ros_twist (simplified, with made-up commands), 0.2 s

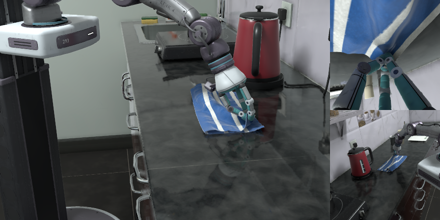R 677 -7 33, 49 -1 -87, 73 54 41, 0, tips 0 -2 124, 4 2 128, -8 5 126. Camera 948 -949 429, -43 82 -36, 89 46 -2

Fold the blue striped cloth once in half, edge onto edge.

twist: {linear: {x: -0.002, y: -0.002, z: -0.001}, angular: {x: -0.01, y: 0.01, z: -0.02}}
gripper: {position: 0.046}
thumb: {thumb_x: 0.000, thumb_y: 0.000, thumb_z: 0.000}
index: {index_x: 0.000, index_y: 0.000, index_z: 0.000}
middle: {middle_x: 0.000, middle_y: 0.000, middle_z: 0.000}
